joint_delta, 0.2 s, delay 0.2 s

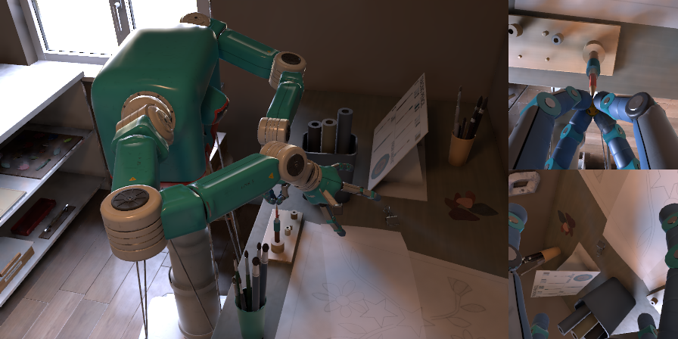R joints 31 92 -28 127 80 -45 -109, 458 -326 371, 61 36 -70, -78 43 -46, 126, tips 0 -73 123, 72 0 123, 0 73 123, -72 0 123. L joints 81 -3 -79 83 -104 87 52, 300 -123 201, 1 1 -100, 66 -75 0, 7, tips 0 10 123, 11 0 123, 0 -10 123, -10 0 123. Torso joints 543. Base. Camera 352 -1133 1031, -9 81 -59, 100 8 -4

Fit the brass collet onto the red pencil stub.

Rt500500500i500500500m500501500r500500500 L478491474479482474491493t500497498i494500497m500506497r504500498 B500500500
